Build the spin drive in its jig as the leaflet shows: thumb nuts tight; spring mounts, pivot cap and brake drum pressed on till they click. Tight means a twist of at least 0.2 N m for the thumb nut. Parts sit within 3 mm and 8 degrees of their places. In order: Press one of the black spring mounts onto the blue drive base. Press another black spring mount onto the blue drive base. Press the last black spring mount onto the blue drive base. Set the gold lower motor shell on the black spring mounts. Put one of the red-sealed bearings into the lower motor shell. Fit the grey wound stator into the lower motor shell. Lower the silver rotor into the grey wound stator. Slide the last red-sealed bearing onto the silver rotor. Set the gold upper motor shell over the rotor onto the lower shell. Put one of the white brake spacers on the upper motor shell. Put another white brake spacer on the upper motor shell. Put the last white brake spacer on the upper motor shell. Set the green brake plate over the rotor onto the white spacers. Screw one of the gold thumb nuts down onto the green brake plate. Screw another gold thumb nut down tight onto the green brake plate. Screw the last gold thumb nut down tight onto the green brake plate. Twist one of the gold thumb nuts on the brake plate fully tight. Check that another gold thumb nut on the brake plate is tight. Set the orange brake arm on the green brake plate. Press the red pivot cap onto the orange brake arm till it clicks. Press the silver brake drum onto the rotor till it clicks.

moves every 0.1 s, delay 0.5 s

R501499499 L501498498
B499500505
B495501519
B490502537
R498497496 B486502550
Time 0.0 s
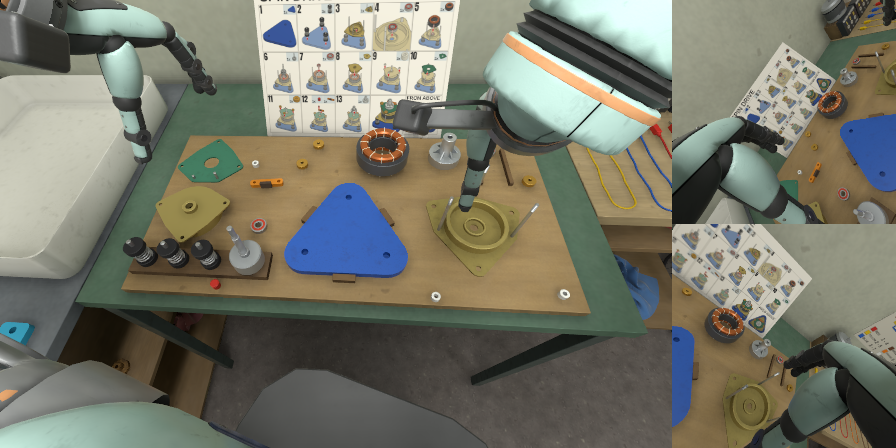C557 R536565310500600500534500594081t513490603i518589604m503590605e600513269 L462547313500600500466500406081t513510603i518411604m503411605e382520281 E520550

B484502558
B483502561
R501499499 L501499499 B484502556
B488502543
B493501527
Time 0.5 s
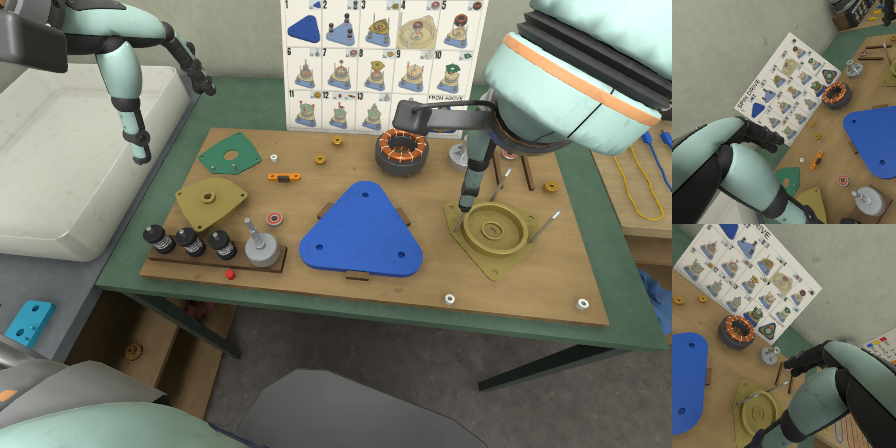C557 R535566310500600499534501594081t513490603i518589604m503590605e600513267 L462547312500600499466499406081t513510603i518411604m503411605e382520283 E520550

B497500511
hold
hold
hold
hold
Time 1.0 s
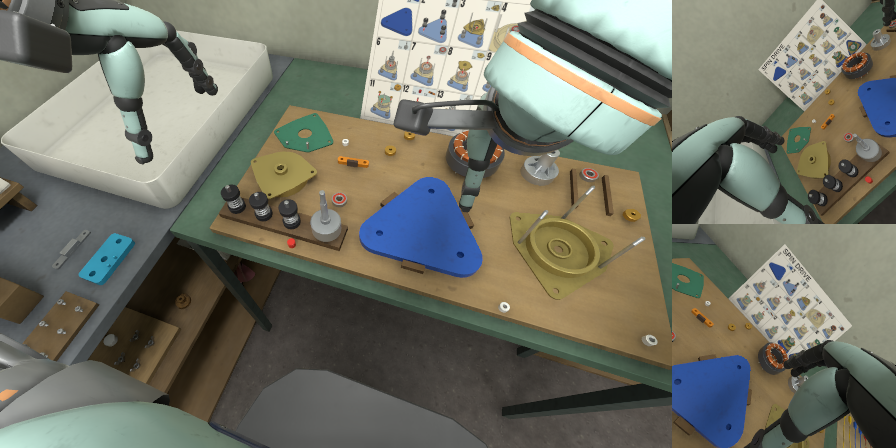C557 R536565311501600500534500594081t513490603i518589604m503590605e601513269 L462547313500600500466500406081t513510603i518411604m503411605e384520283 E520550

R500499498 L499499497
R501506499e499498499 L501505499e501507503
R502515500e498500499 L502514501e502517507
R502522501499500500500e498507502 L502521502499500500500e502526510
R501525501e498510504 L501525501e501530511
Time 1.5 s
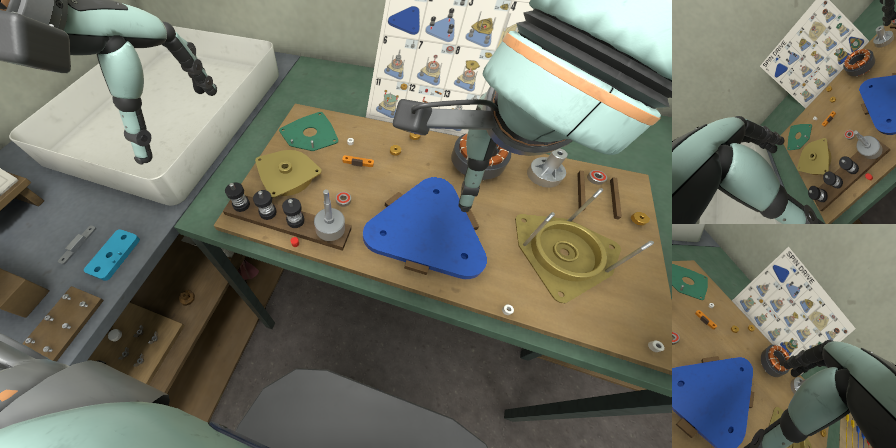C557 R535566310500600499534500594081t513490603i518589604m503590605e599513269 L462547312500600499466499406081t513510603i518411604m503411605e382520280 E520550

R500521499e499512504 L501522499e501528511
R500514498e500511503 L500515498e502524510
R501513497e500511503 L500513497e502522509
R501513497e500512503 L501512497e503520508
R500514498e500513503 L501514498e503521506
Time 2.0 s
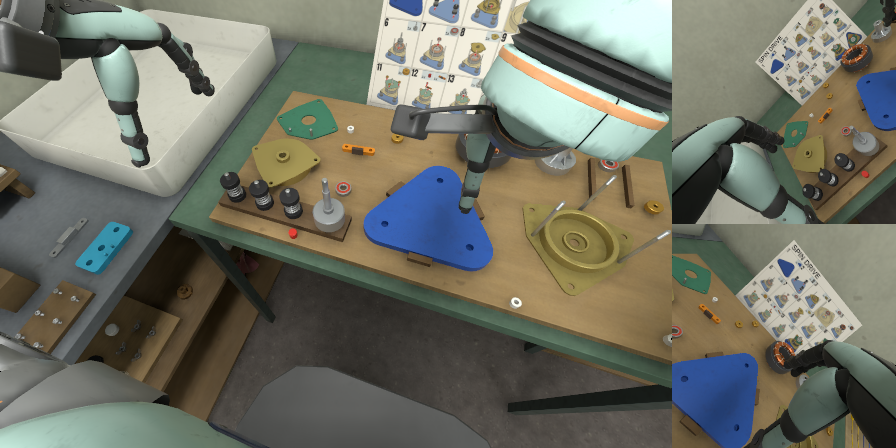C558 R535567308500600499534501594081t513490603i518589604m503590605e597507266 L461548310500600498466499406081t513510603i518411604m503411605e381520280 E520550

R500515499e500513503 L500515498e502523505
R500510498e500511501 L499511497e503521505
R500501497501500500500e499503498 L499502497501500500500e502510502
Re499499498 L500497496
hold
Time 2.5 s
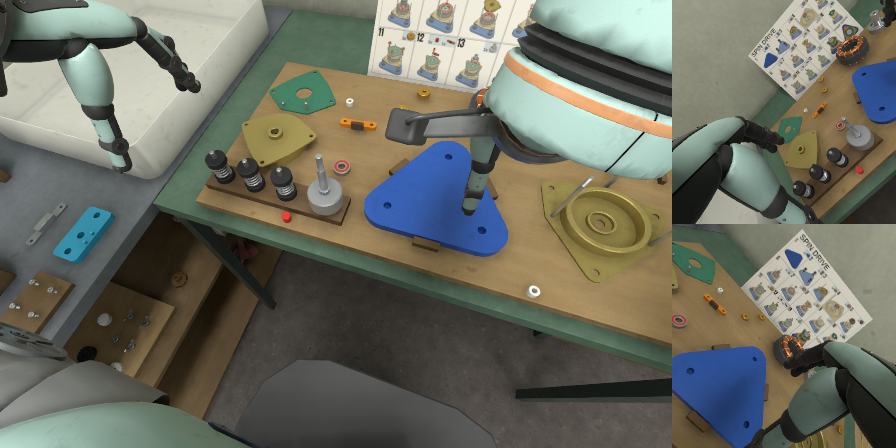C561 R532565302500600499534501594081t513490603i518589604m503590605e595501263 L459546304500600499466499406081t513510603i518411604m503411605e379522279 E520550

hold
hold
E499500
E484497
E457492
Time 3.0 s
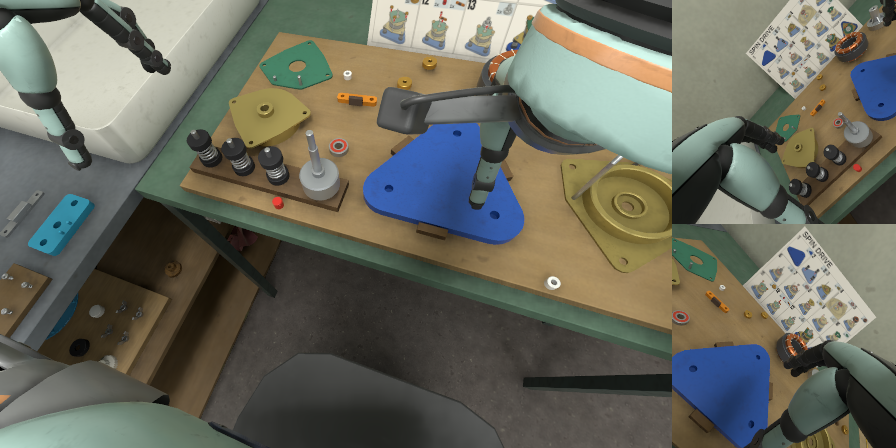C563 R530559296500600500533500594081t513490603i518589604m503590605e593496258 L457541298500600500466500406081t513510603i518411604m503411605e378522275 E520550

E433486
E425485
E441488
hold
L501499499
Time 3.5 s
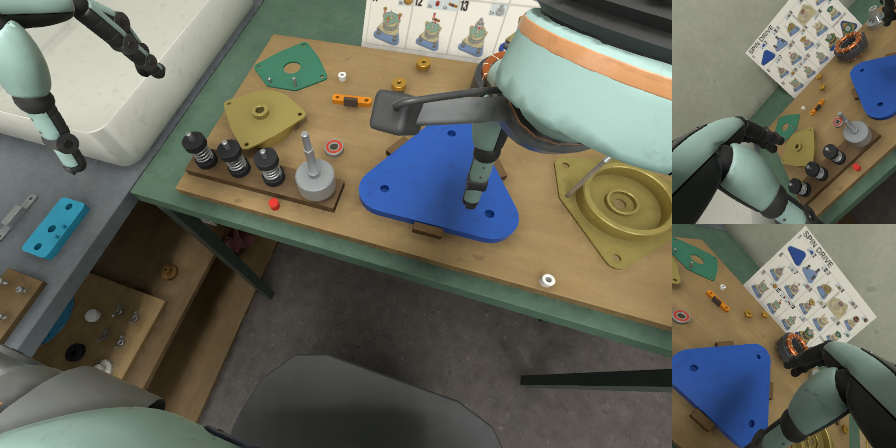C563 R528560298500600500530500595081t513490603i518589604m503590605e592496261 L454541297500600499470500405081t513510603i518411604m503411605e377522271 E518549

hold
hold
hold
hold
hold
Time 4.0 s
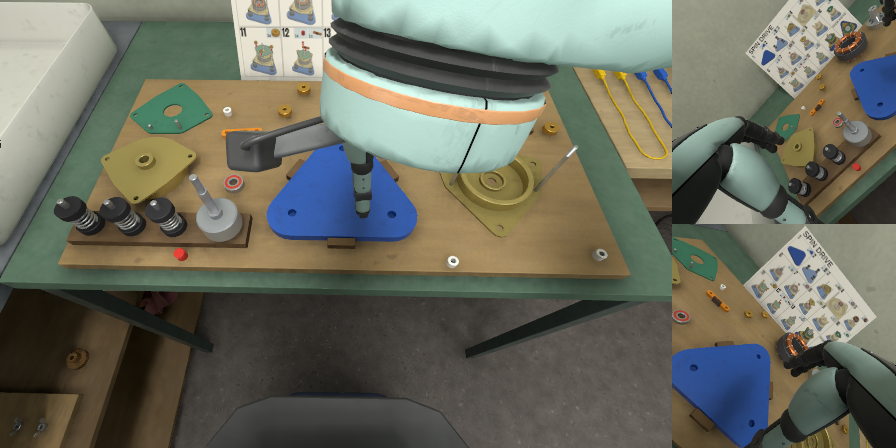C561 R507560301500600500501500600081t513490603i518589604m503590605e579497285 L437542279500600500499500400081t513510603i518411604m503411605e370522232 E500546

hold
Li501500500
Lm501500500
Li502500500m502500500
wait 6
R501500497498501501500
R502502495496501502500e502500499
R503503494493502502500e504499498
R503504491491503503500e507499498
R503505489488504505500e508501498
R502505486485506507500e510501497
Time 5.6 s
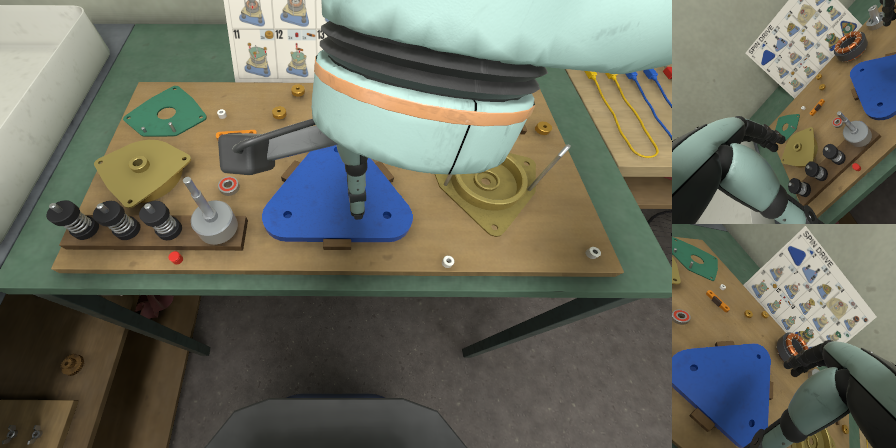C560 R506560301500600500500500600081t513490603i518589604m503590605e578497286 L437542278500600500500500400081t513510603i520411604m505411605e370522231 E500546

R500504483482508509500e511500496
R499502482480509511500e513501495
R496499480478511514500e514501494
R493495479476514517500e516501493
R489489481474518519500e516501493
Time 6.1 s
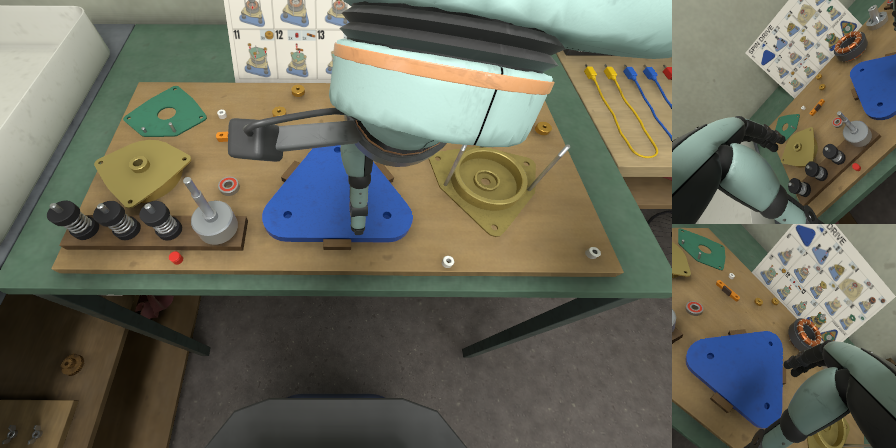C560 R507563297494599485504515599081t513490603i518589604m503590605e581497285 L437542278500600500500500400081t513510603i520411604m505411605e370523231 E500546

R486482485472521521500e517503493
R484475492472524524500e519504491
R482468501471528526500e520504490
R483461512470532527500e520504490
R488456525470536529500e521505488
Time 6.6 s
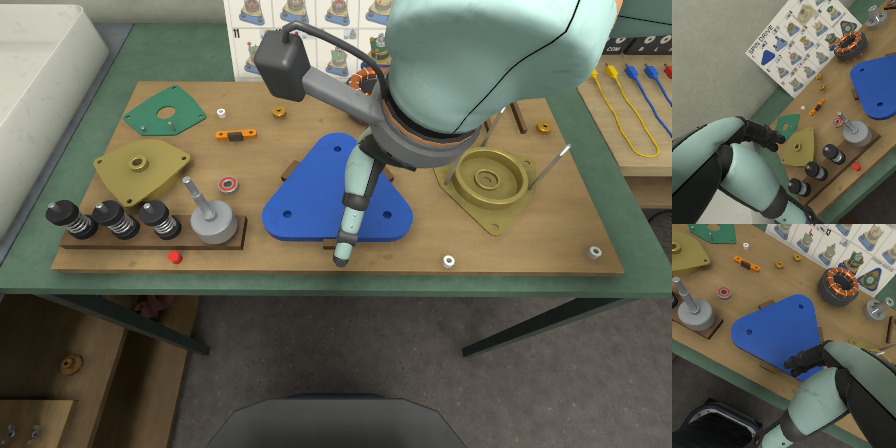C560 R504563286466582453514554583081t513490603i518589604m503590605e588496281 L437542278500600500500500400081t513510603i520411604m505411605e370522230 E500546

R496454539469540530500e521506487
R507456551469543529500e521507487
R520461562468546528500e521507486
R535470569468549528500e520508486
R550480571467550527500
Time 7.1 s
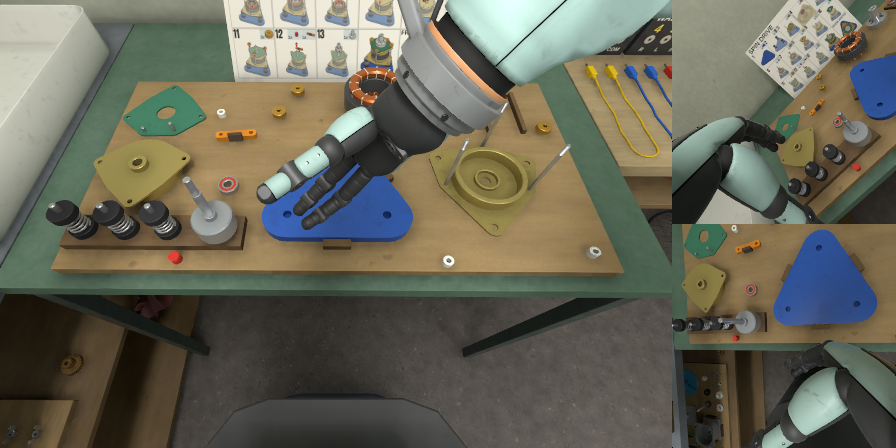C560 R492547285415526454509593535081t513490603i518589604m503590605e597497276 L437542278500600500500500400081t513510603i520411604m505411605e370522230 E500546

R561488567466549526500
R568495560465546526500e515508487
R572503550465544526500e514510489
R574513538464542525500e513509489
R572519524464540525500e511508489
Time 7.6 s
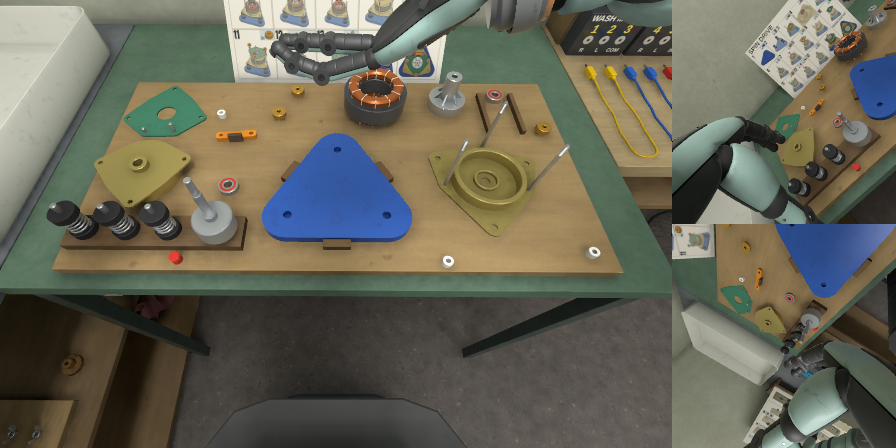C560 R499524318412469537463592487081t513490603i518589604m503590605e608500268 L437542278500600500500500400081t513510603i520411604m505411605e370523231 E500546

R567525512465537524500e510507489
R559529500465534523500e509507490
R549529491466530522500e508506491
R540527483467526522500e507506491
R532524478468523521500e507506491
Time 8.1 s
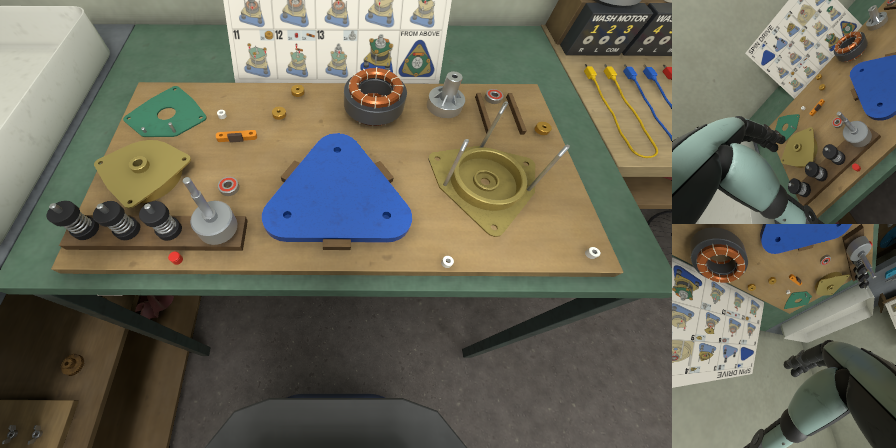C560 R538525350488494599414550492081t513490603i518589604m503590605e617504261 L437542278500600500500500400081t513510603i520411604m505411605e370523231 E500546

R523520475470520520500
R516515473473517519500
R511510474476513517500
R507506476478511516500
R504503478481509514500
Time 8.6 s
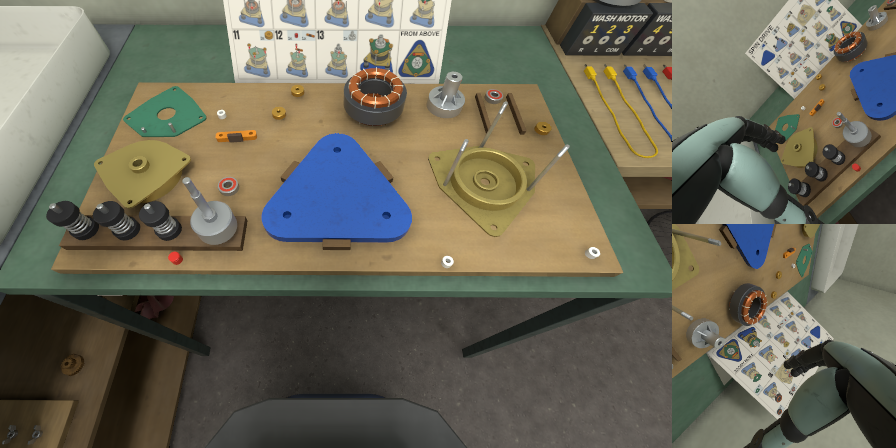C560 R570543349531561573405515528081t513490603i518589604m503590605e622508254 L437542278500600500500500400081t513510603i520411604m505411605e370523231 E500546

R502500480484506512500
R500499484486505511500
R500498487489504509500
R500497490493502506500
R500497494496501504500
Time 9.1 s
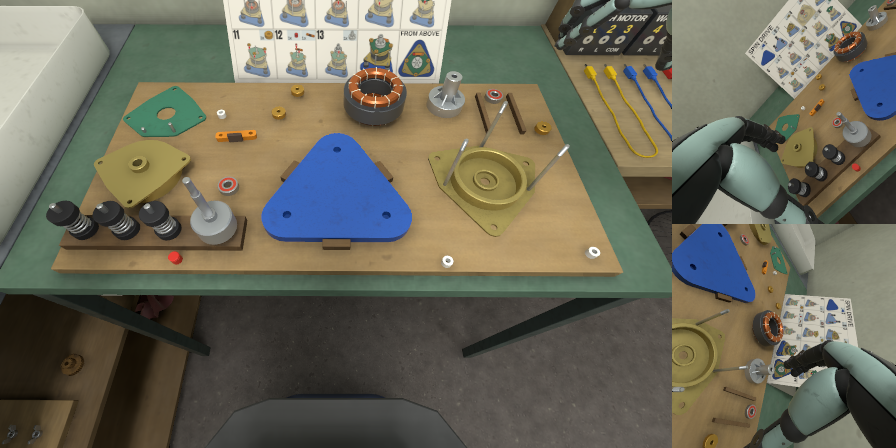C560 R578553334519595525414503551081t513490603i518589604m503590605e625511249 L437542278500600500500500400081t513510603i520411604m505411605e370523231 E500546

R500498497
hold
hold
hold
hold
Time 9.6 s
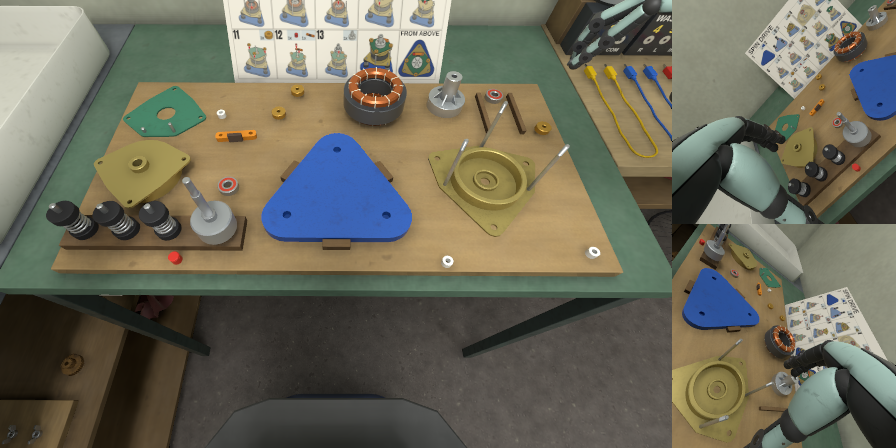C560 R578553325502600502419500558081t513490603i518589604m503590605e627513246 L437542278500600500500500400081t513510603i520411604m505411605e370523231 E500546

R499498498
R499497498
hold
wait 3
L500500499
L501501500499501500500
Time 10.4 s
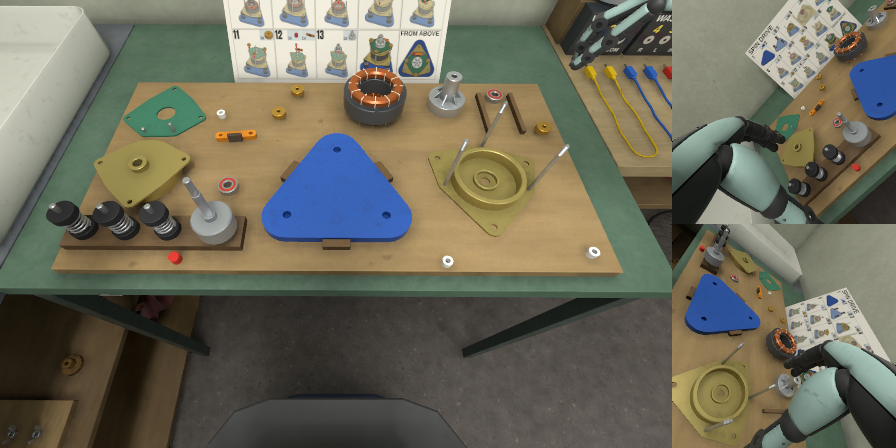C560 R577553324500600500419500558081t513490603i518589604m503590605e627513246 L437542278500600500500500400081t513510603i520411604m505411605e370523231 E500546

L501501502499502500500
L501502503499503500500
L502504503498503500500
L503505505498504499500e500502506
L504505506498505499500e500502507
L504506507498505499500e501501507
L504507507498505499500e500501506
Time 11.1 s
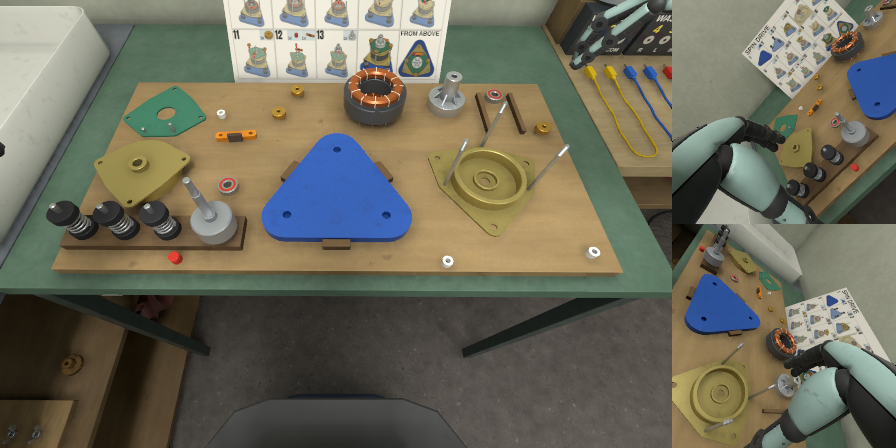C560 R577553324500600500419500558081t513490603i518589604m503590605e627513246 L437543279500600498497498400081t513510603i520411604m505411605e370522231 E500546

L504507508498506499500e501500506
L505508509498507499500e501500507
L505508510498508499500e501500507
L504508510499508499500e502500507
L504509511499507499500e501499507
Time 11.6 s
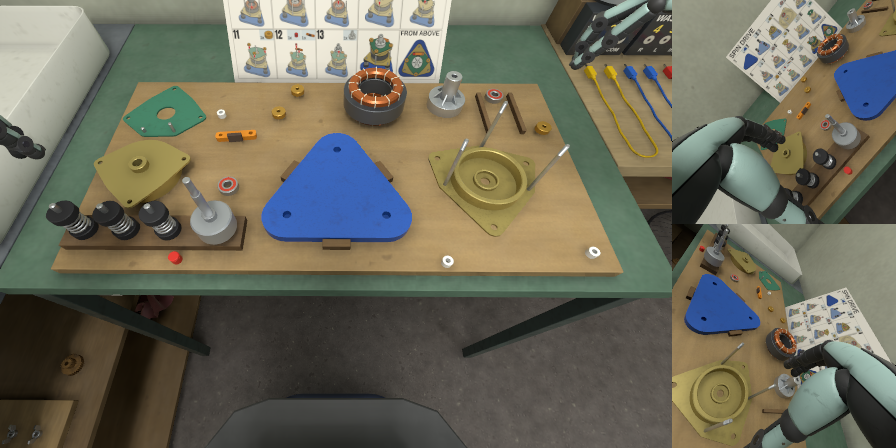C560 R577553324500600500419500558081t513490603i518589604m503590605e627513246 L439547283501600494489494401081t513510603i520411604m505411605e370523233 E500546

L504509511499507499500e501498507
L504509511500508499500e501499507
L503510511500508499500e501499506
L502510510500508499500e502499506
L502509510501508500500e501498505
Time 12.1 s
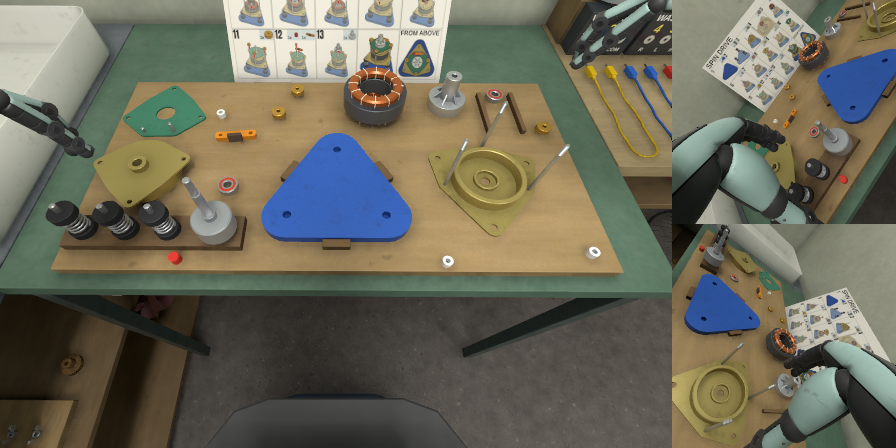C560 R577553324500600500419500558081t513490603i518589604m503590605e627513246 L442552289501599489475490404081t513510603i520411604m505411605e371523237 E500546

L501509510501507500500e501497505
L501509510501507499500e501497504
L500509509502507499500e501497503
L499508508502506499500e501498502
L499508507502506500500e500498502
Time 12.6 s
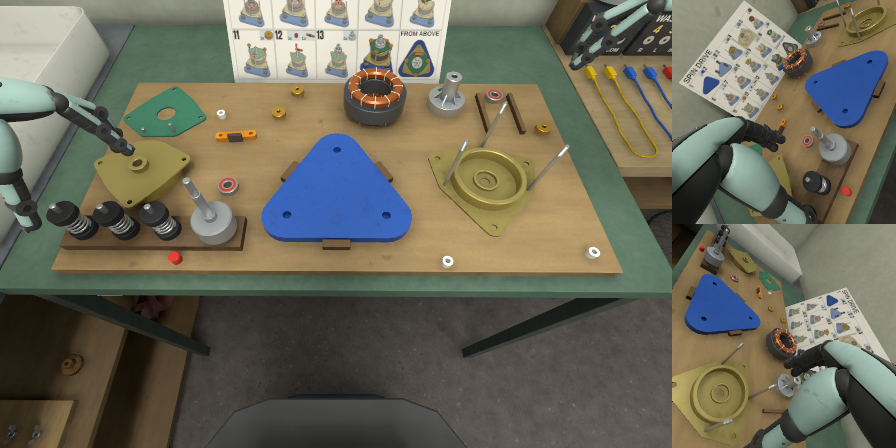C560 R577553324500600500419500558081t513490603i518589604m503590605e627513246 L444558296501599488461489409081t513510603i520411604m505411605e371521240 E500546

L499508506503506500500e501498502
L498507505503506500500e501498500
L498507504502505499500e501498500
L498507503502504499500e501499500
L497506503503504500500e501498500
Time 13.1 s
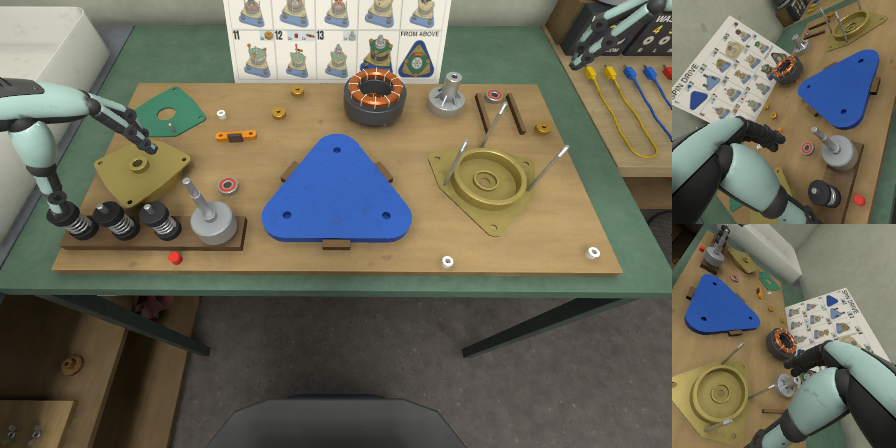C560 R577553324500600500419500558081t513490603i518589604m503590605e627513246 L444563301500600491449492414081t513510603i520411604m505411605e372519241 E500546

L497506502503504500500e501498500
L498505501502503500500
L498504501502503500500
L499503501
L499502500501502500500
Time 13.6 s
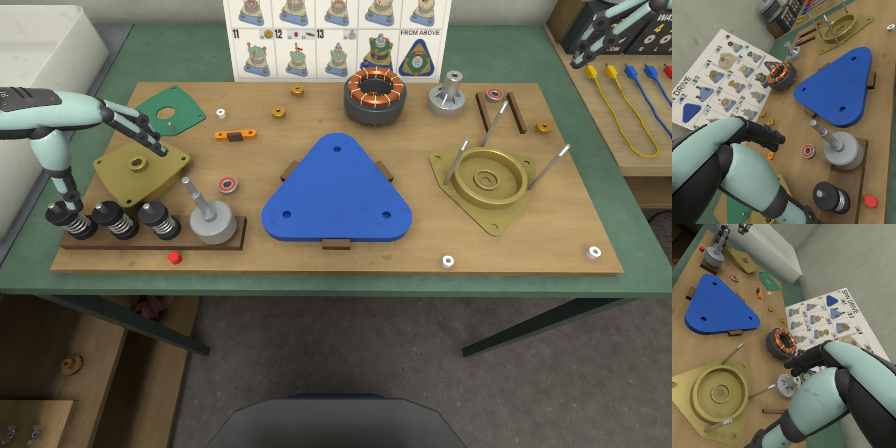C560 R577553324500600500419500558081t513490603i518589604m503590605e627513246 L443568305500600496440497420081t513510603i520411604m505411605e372518241 E500546

hold
L499500499
hold
hold
hold
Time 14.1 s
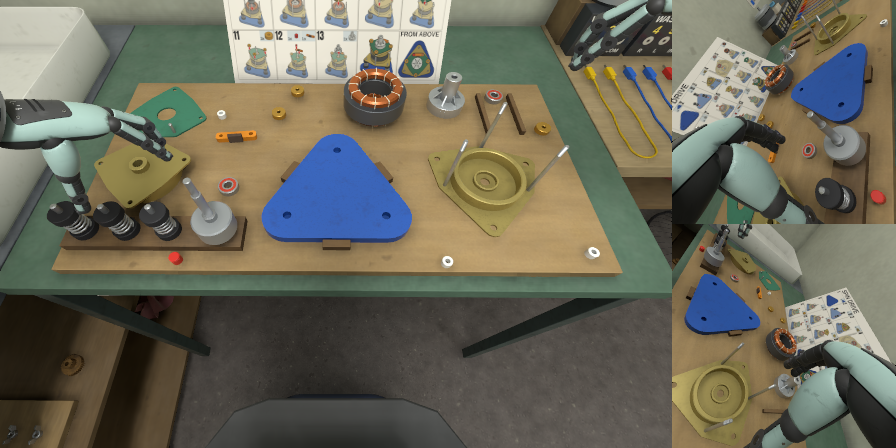C560 R577553324500600500419500558081t513490603i518589604m503590605e627513246 L442571306500600499436500423081t513510603i520411604m505411605e372518240 E500546

hold
L500498499
L500497498
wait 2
L500503499t500499500i500504501m500502500
L500509499501501500500t500493501i500510501m500507500
L499514498t500488501i500514501m500512500
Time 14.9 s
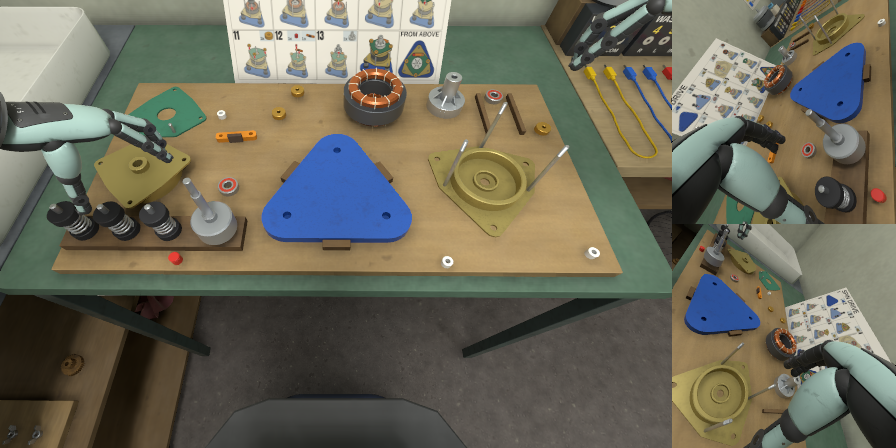C560 R577553324500600500419500558081t513490603i518589604m503590605e627513246 L442571306500600500435500424081t513510603i520411604m505411605e372518240 E500546

L499518498t500485501i500512500m500512500
L500516499500500501500t500487500i500511500m500512500
L500511499t500490500i500504500m500511500
L500505499i500504500m500505500
Lt500499500i500500499
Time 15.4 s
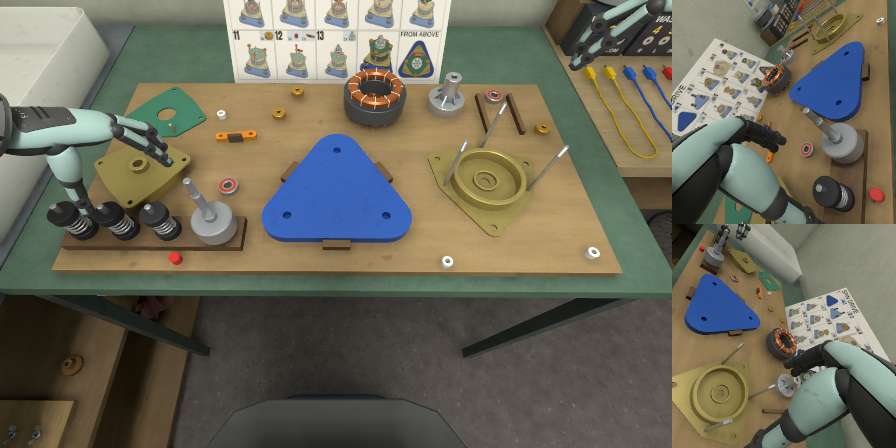C560 R577553324500600500419500558081t513490603i518589604m503590605e627513246 L442573306500600500435500424081t513508604i520416605m505413605e372519240 E500546

Lt500493500i500504500m500502500
Lt500499500i500502500
L500500499t500493499i500504500m500504499
L499506499t500502500i501500500m500501500
L499513499500499499500t500502500i500499500
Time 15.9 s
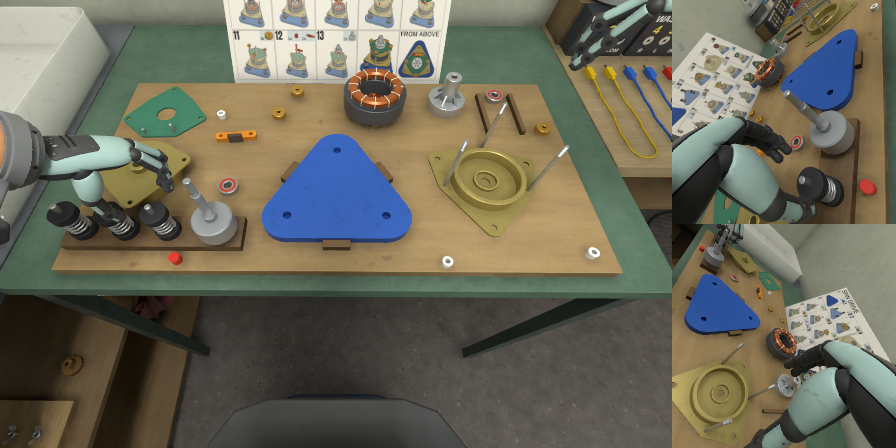C560 R577553324500600500419500558081t513490603i518589604m503590605e627513246 L442581306499600500434500425048t513491605i520430606m505430605e372520242 E500546

L499521499i500499500
L499527499
L500524499
L501516499
L500508499
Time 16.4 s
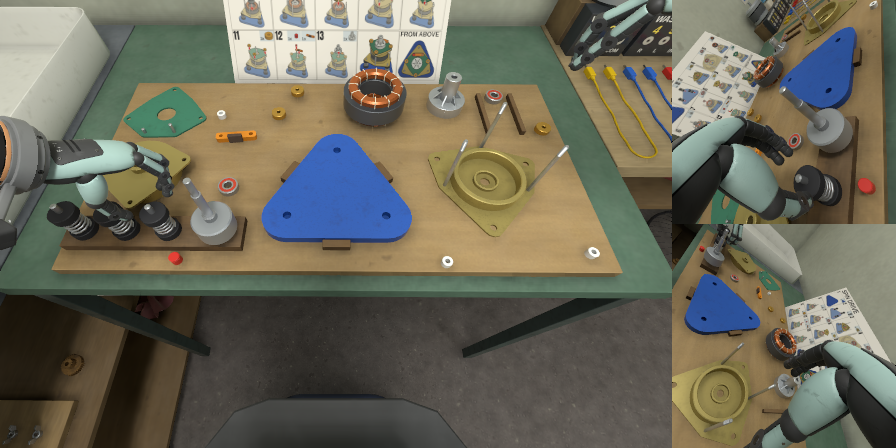C560 R577553324500600500419500558081t513490603i518589604m503590605e627513246 L442583306500600500435500424041t513487604i520433605m505433605e372520242 E500546

hold
hold
Lt500497500i500503500m500503500
Lt500495500i500505500m500505500
Lt500495500m500505500
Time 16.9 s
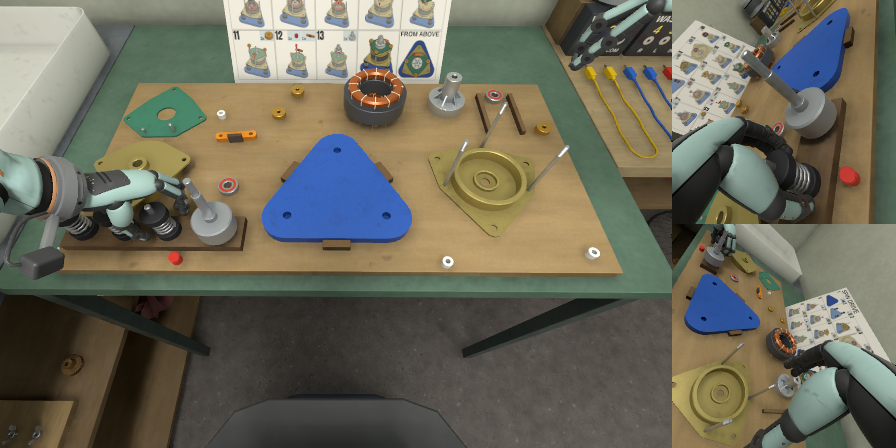C560 R577553324500600500419500558081t513490603i518589604m503590605e627513246 L442595306500600500435500424044t513489604i520433605m505432605e373522247 E500546

Lt500495500i500505500m500505500
Lt500496500i500505500m500505500
Lt500496500i500505500m500505500
Lt500496500i500505500m500505500
Lt500496500i500505500m500505500
Lt500496500i500505500m500505500
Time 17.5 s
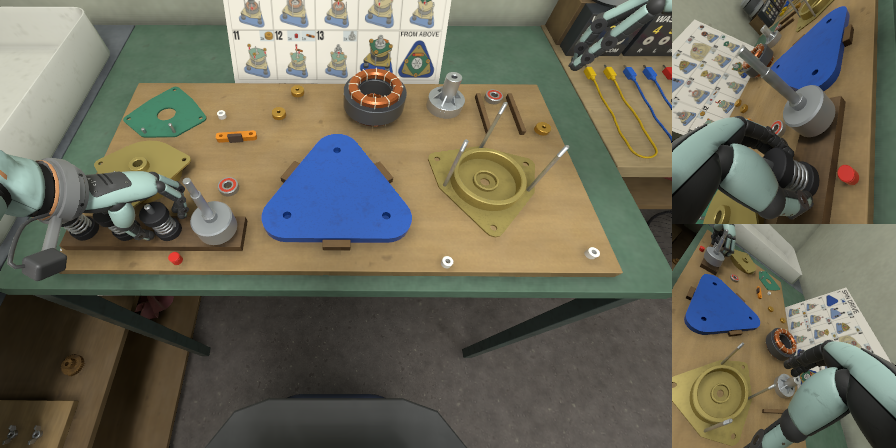C560 R577553324500600500419500558081t513490603i518589604m503590605e627513246 L442596306500600500435500424035t513485604i520437605m505437605e373522247 E500546

Lt500501500i500500499m500505500
Lt500498500i500501500m500501500
Lt500491498i499504499m500502499
Lt501484496i499507499m500505498
Lt501486497m500505498
